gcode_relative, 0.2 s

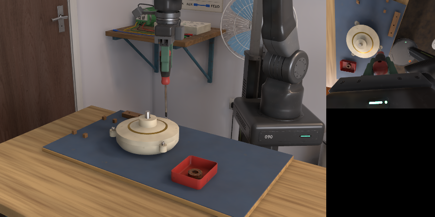R 298 -434 224, -1 -1 -100, -96 28 0, 31. Camera 1434 -517 529, -93 6 -36, 6 100 1

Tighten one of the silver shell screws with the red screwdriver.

G91 G1 X0.6 Y-0.1 Z-3.0 A0.1 B0.1 C22.9 S21.8
